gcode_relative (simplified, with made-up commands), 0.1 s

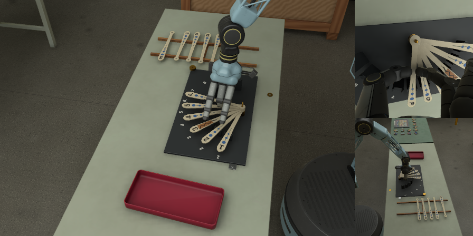R 636 -78 40, 6 14 -99, 44 89 15, 6, tips 0 -16 158, 30 125 157, 0 13 160, -30 121 161. Camera 855 937 1008, -3 -70 -71, -100 8 -4

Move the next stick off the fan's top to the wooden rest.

G91 G1 X-0.1 Y-0.2 Z1.6 A0.0 B0.0 C0.0 S5.3
M100 (thumb) 0.0 -1.0 -0.4
M100 (index) 0.0 -1.0 0.2
